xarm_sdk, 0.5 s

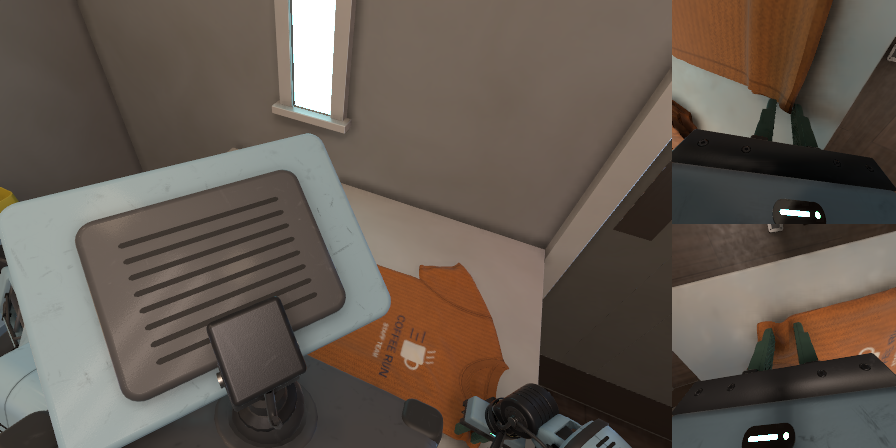R 361 -300 29, 1 21 -98, 0 98 21, 28. L 359 300 29, 44 -1 -90, -90 -1 -44, 22. Base. Camera 4 -95 887, 67 25 -70, 41 -91 5
right.set_servo_cartesian([361.2, -300.2, 28.7, 167.7, 0.5, 179.9])
right.set_gripper_position(213)
left.set_servo_cartesian([358.7, 299.5, 29.4, -154.0, -0.8, -90.0])
left.set_gripper_position(170)
base.move(0.0, 0.0, 0.0)

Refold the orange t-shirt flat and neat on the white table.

right.set_servo_cartesian([362.1, -311.9, 46.9, 167.9, -0.1, 178.2])
right.set_gripper_position(306)
left.set_servo_cartesian([354.7, 299.6, 53.2, -162.9, -0.8, -90.1])
left.set_gripper_position(201)
base.move(0.2, 0.0, 0.0)
